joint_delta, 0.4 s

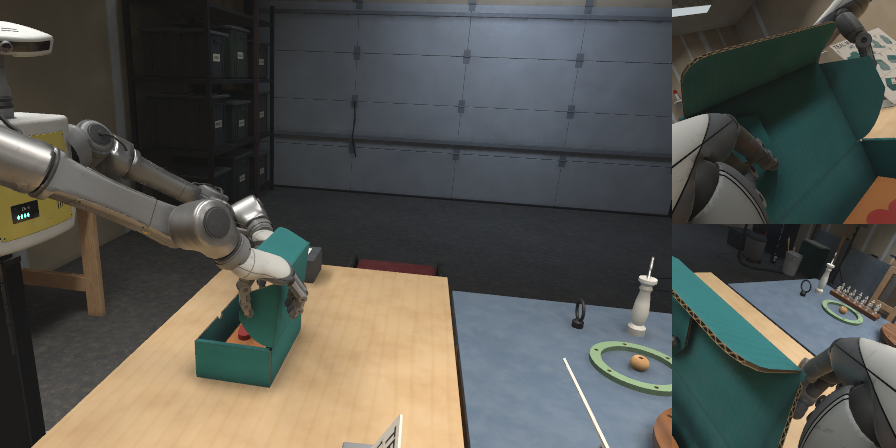R joints 98 57 -111 102 83 -18 49, 718 -127 179, -8 26 -96, 88 47 5, 60, tips 12 12 134, 25 88 135, 6 89 135, -12 89 131. L joints 36 48 -48 115 34 -36 43, 656 83 125, 23 -45 -86, -76 47 -45, 71, tips 9 7 133, 16 -113 134, 7 -47 80, -11 -43 71. Torso joints 702. Base. Camera 996 -939 601, -18 94 -29, 98 20 4

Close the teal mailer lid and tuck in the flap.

R532468482500497488551501t500500501i500500500m500500500r500500500 L453468530490435525507501t500499501i499493496m499501500r500500500 T499
